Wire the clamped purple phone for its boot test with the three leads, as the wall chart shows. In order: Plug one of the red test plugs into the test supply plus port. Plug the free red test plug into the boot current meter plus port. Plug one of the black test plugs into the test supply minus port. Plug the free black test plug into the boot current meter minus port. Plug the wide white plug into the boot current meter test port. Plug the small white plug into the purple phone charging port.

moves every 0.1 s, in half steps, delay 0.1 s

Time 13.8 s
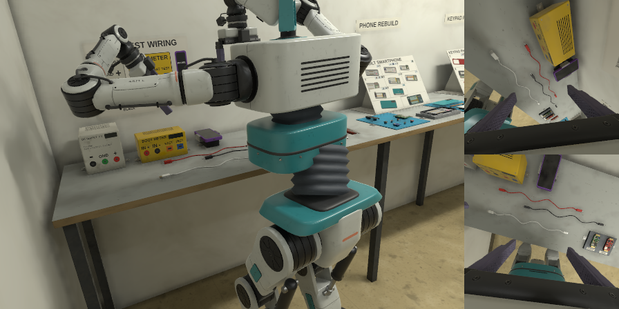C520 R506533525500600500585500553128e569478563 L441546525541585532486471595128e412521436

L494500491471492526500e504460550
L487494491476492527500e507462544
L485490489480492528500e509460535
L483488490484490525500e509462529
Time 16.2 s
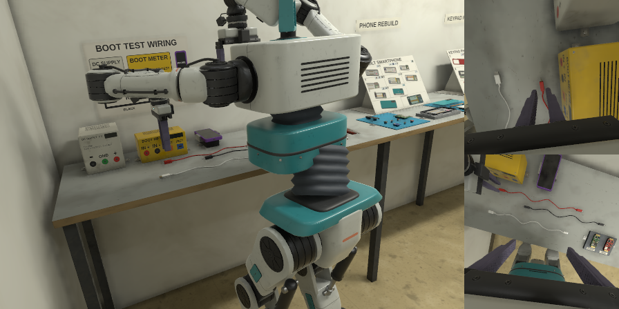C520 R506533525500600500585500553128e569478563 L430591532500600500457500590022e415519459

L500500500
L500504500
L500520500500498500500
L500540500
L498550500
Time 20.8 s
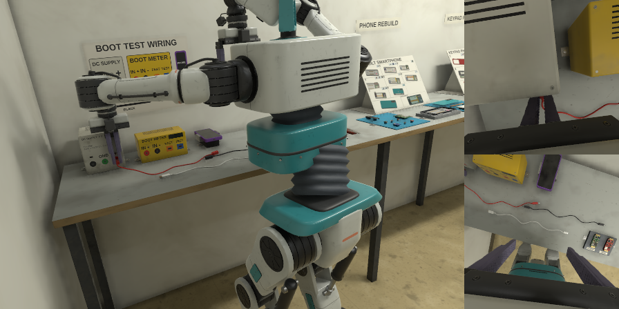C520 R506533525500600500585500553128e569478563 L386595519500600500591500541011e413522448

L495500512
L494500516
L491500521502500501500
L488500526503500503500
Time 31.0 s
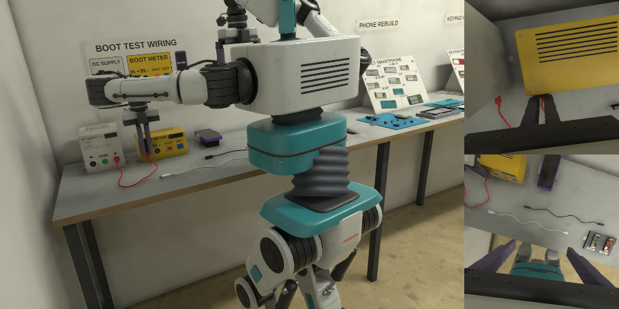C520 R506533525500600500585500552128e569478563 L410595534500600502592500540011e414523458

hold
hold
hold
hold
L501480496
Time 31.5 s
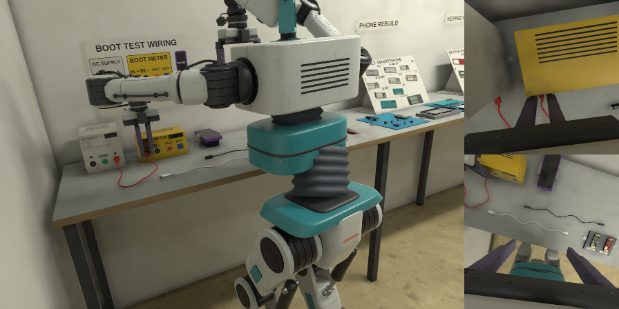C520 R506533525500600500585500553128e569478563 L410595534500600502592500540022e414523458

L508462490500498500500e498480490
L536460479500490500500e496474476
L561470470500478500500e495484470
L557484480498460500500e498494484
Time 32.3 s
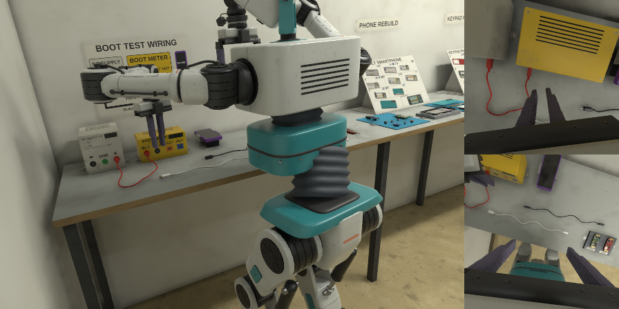C520 R506533525500600500585500552128e569479563 L428586530499600501562500578022e414518457

L575500512500436498500
L566500510500436498500
L556502509500436498500e506494525
L560504508500436498500e510492531
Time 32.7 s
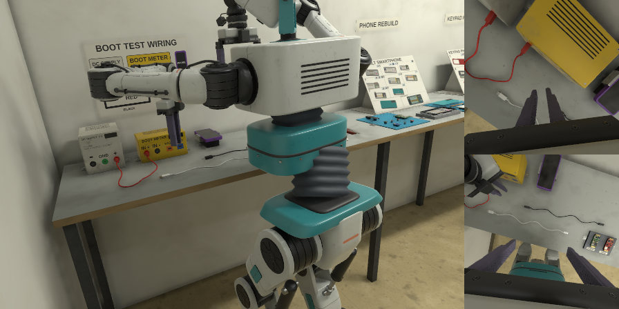C520 R506533525500600500585500553128e569478563 L443587532499600500518500598022e416518463

L573508511500438500500
L588514513500442500500
L597514517501446498500
L577514512501456498500
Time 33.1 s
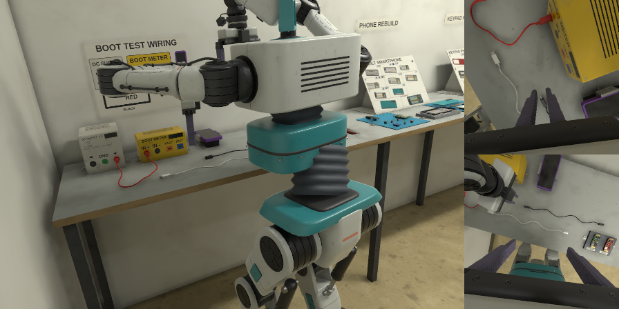C520 R506533525500600500585500553128e569478563 L461589535499600500472500596022e420518475

L549512506501470498500
L523506502500484498500
hold
L500500502
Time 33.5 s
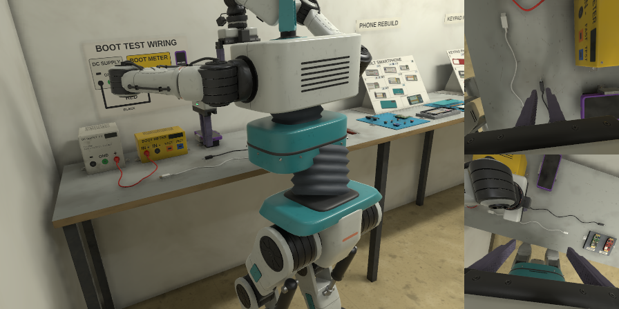C520 R506533525500600500585500553128e569478563 L470591536500600499454500589022e422519479

hold
L500504500
L498522500
L498542500502500501500e500510500
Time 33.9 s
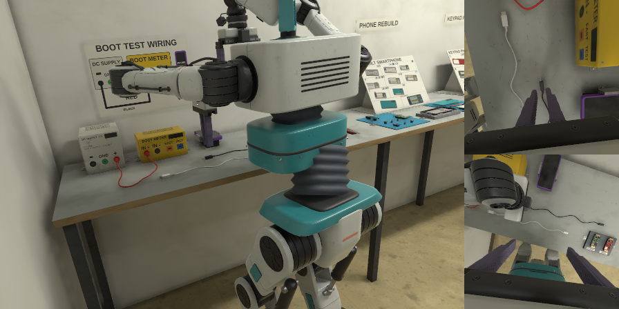C520 R506533525500600500585500553128e569478563 L470593537500600499454501589022e422520479

L499550502
L499548502
L500536500
L500522500
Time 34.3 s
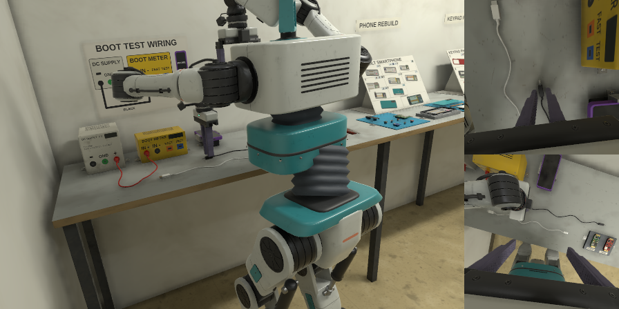C520 R506533525500600500585500552128e569478563 L470602537500600500454500589022e423523479

L500510500
hold
hold
L500500500500500500478
hold
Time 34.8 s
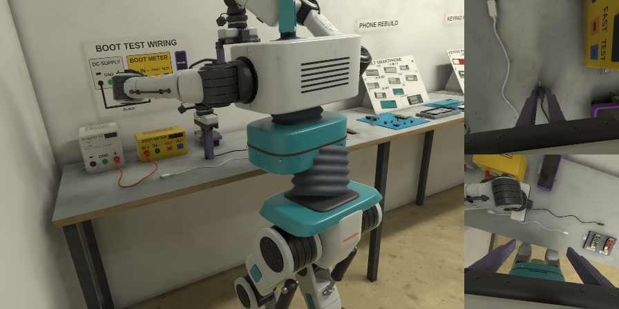C520 R506533525500600500585500553128e569478563 L470604537500600501454499589022e423525479

hold
hold
hold
hold
L493470498500504500500
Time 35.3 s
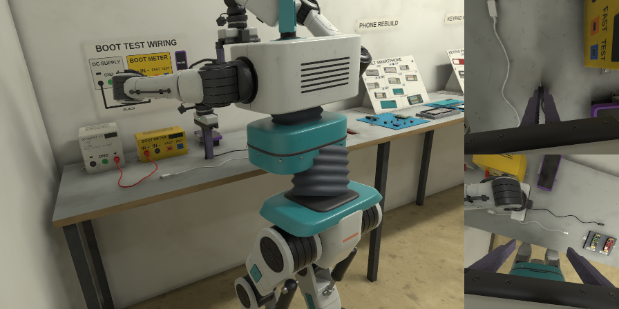C520 R506533525500600500585500553128e569478563 L470604537500600501454499589011e423525479

L484442496500510500500
L462446489500522500500
L436466483498536500500
L405480476498546500500
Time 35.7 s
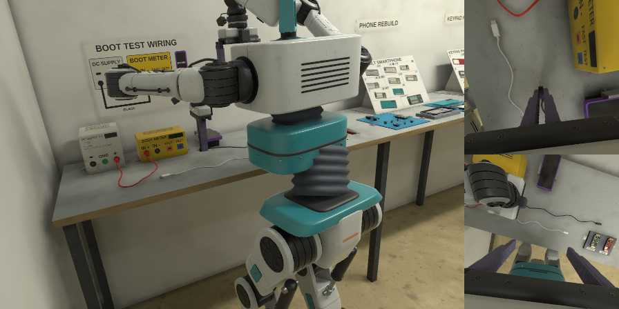C520 R506533525500600500585500553128e569478563 L461594535500600501470499596011e419520472

L385488469500552500500e473492424
L376490467500556500500e477490423
L376488467499556502500
L376490467499556502500
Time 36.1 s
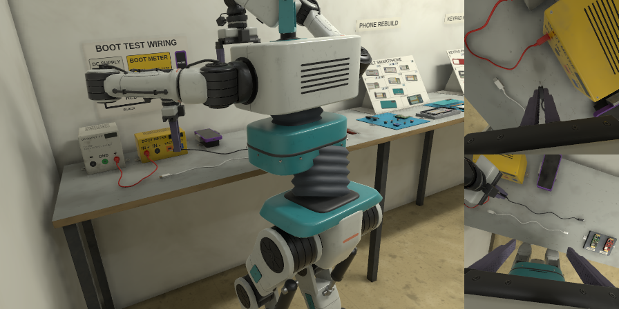C520 R506533525500600500585500553128e569478563 L438591529500600501506499600011e414519459

L378494465499556502500
L378498465500554502500
L377500463500554502500e497496464
L379502460499552502500
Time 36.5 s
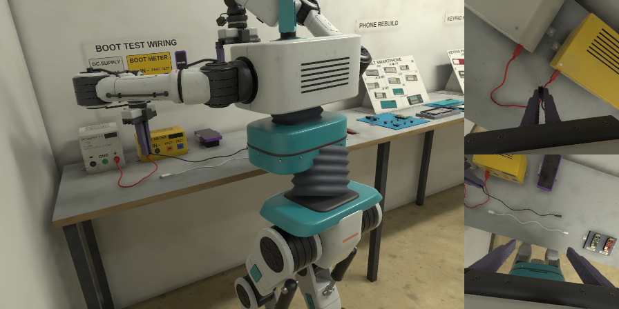C520 R506533525500600500585500553128e569478563 L411590521501600501546499589011e412520446

L379504460499552502500
L378506458500552502500
L383506459500552502500
L402508471499548504500
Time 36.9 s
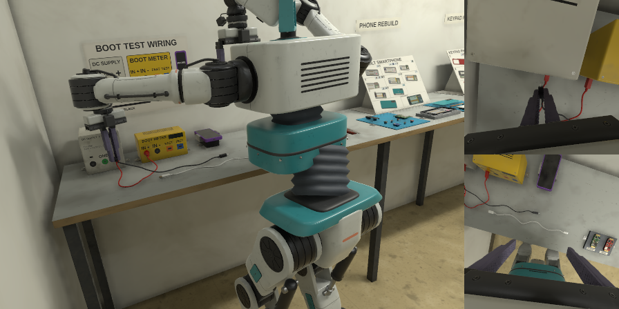C520 R506533525500600500585500553128e569478563 L381591510501600501580498560011e412521442

L426512485499540504500
L447518503501528504500
L462522512500518502500
L480516511
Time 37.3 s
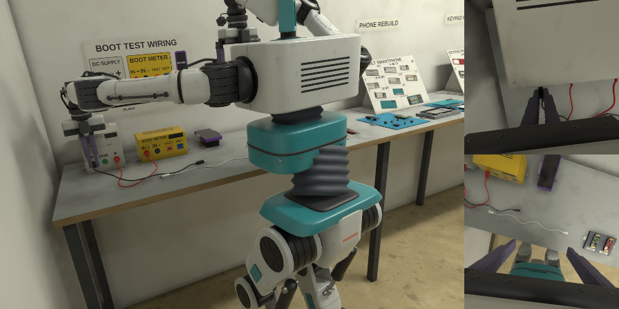C520 R506533525500600500585500553128e569478563 L368595509501600501591499541011e413523449

hold
hold
hold
L499500504500502502500
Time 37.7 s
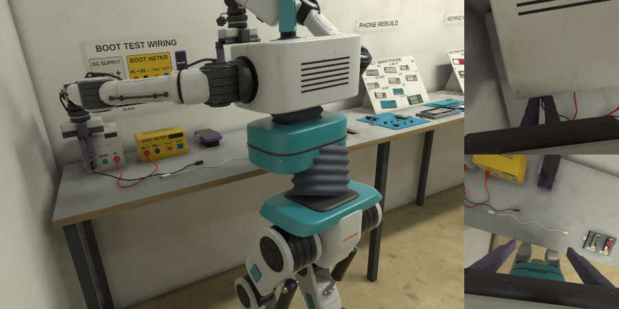C520 R506533525500600500585500553128e569478563 L367596510500600501592500540011e413523450

L498500507502502501500
L498500509
L497500511
L496500516
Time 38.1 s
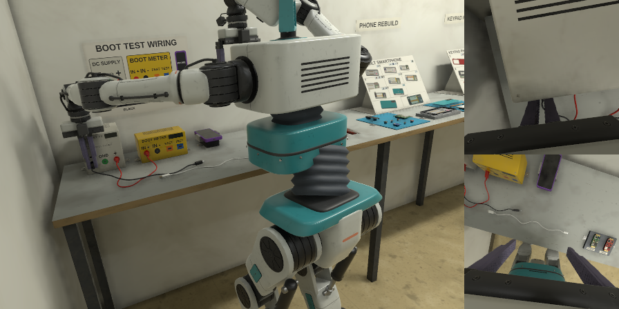C520 R506533525500600500585500553128e569478563 L366596512500600501592500539011e413523452

L493500520
L490500525502500501500
L488500526
L490500525505500503500
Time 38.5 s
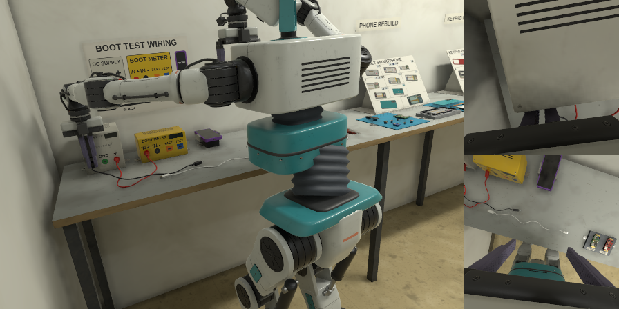C520 R506533524500600500585500553128e569478563 L365596514501600500592499539011e414524458

hold
hold
L498500507505500503500e496490484
L501500498
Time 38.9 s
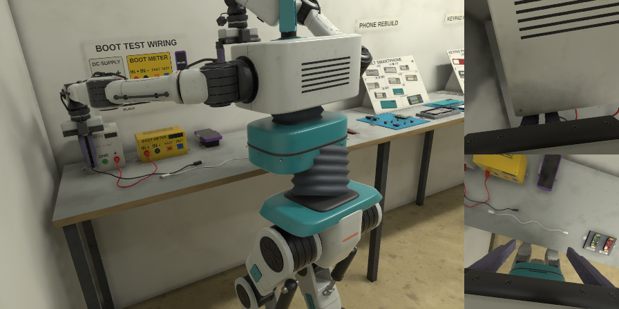C520 R506533524500600500585500553128e569478563 L365596514500600501592500540011e414523457

L501500498502500501500
hold
hold
hold
L500498500500500500511
